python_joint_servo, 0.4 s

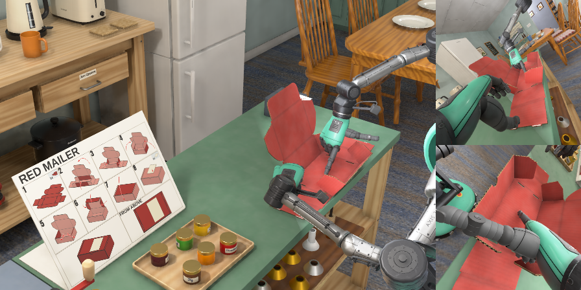R joints 106 35 -115 96 103 -56 -32, 473 -93 837, -2 -37 -93, 5 93 -37, 75, tips 122 2 32, 27 149 89, 6 34 82, -9 30 78, -19 32 72. L joints 5 55 4 104 116 -67 -69, 446 249 898, 17 -47 -87, -29 82 -50, 56, tips 15 -11 124, 21 -83 126, 4 -83 125, -12 -83 122, -27 -83 111. Torso joints 233. Base. Camera -159 1433 1805, 51 -70 -50, -80 -60 1
right.servo_j([1.842, 0.607, -2.005, 1.673, 1.799, -0.978, -0.558])
right.gripper.move(0.075)
right.move_thumb(0.122, 0.002, 0.032)
right.move_index(0.027, 0.149, 0.089)
right.move_middle(0.006, 0.034, 0.082)
right.move_ring(-0.009, 0.030, 0.078)
right.move_little(-0.019, 0.032, 0.072)
left.servo_j([0.095, 0.958, 0.061, 1.816, 2.030, -1.172, -1.208])
left.gripper.move(0.056)
left.move_thumb(0.015, -0.011, 0.124)
left.move_index(0.021, -0.083, 0.126)
left.move_middle(0.004, -0.083, 0.125)
left.move_ring(-0.012, -0.083, 0.122)
left.move_little(-0.027, -0.083, 0.111)
torso.move(0.233)
base.move(0.000, 0.000, 0.000)

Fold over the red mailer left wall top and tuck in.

right.servo_j([1.846, 0.556, -2.034, 1.649, 1.769, -1.009, -0.516])
right.gripper.move(0.060)
right.move_thumb(0.122, 0.001, 0.032)
right.move_index(0.025, 0.140, 0.101)
right.move_ring(-0.010, 0.030, 0.078)
right.move_little(-0.018, 0.032, 0.073)
left.servo_j([0.058, 0.884, 0.074, 1.751, 2.059, -1.193, -1.321])
left.gripper.move(0.057)
left.move_little(-0.028, -0.086, 0.110)
